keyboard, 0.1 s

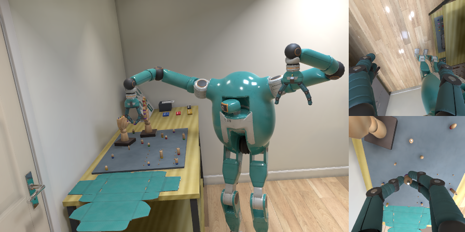R -306 514 1897, -1 100 0, 100 1 2, 8, tips 0 -13 145, 12 11 147, -12 13 146. L 524 383 1470, 0 100 0, -90 0 43, 126, tips 0 75 145, 12 -74 147, -12 -74 147. Base. Camera 1560, -3 26 97, 99 11 0

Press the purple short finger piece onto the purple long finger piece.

R> a9 r6 w20 x8
